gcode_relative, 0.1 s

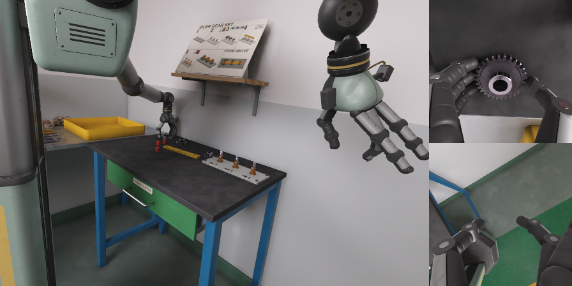R 477 -425 1066, 42 -3 -91, -9 -100 -1, 50, tips 0 -35 145, 23 102 129, 0 33 147, -23 103 129. L 487 689 807, 2 0 -100, -94 -33 -1, 80, tips 0 49 145, 23 -41 147, 0 -48 147, -23 -42 147. Base. Camera 36 -644 1153, 51 82 -25, 86 -49 11

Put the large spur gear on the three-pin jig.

T1 G91 G1 X0.0 Y0.0 Z0.0 A0.0 B0.0 C0.0 S49.8
T2 G91 G1 X0.0 Y0.0 Z0.0 A0.0 B0.0 C0.0 S76.6
T2 M100 (index) 0.0 -2.1 0.0
T2 M100 (middle) 0.0 1.7 0.0
T2 M100 (ring) 0.0 -2.4 0.1
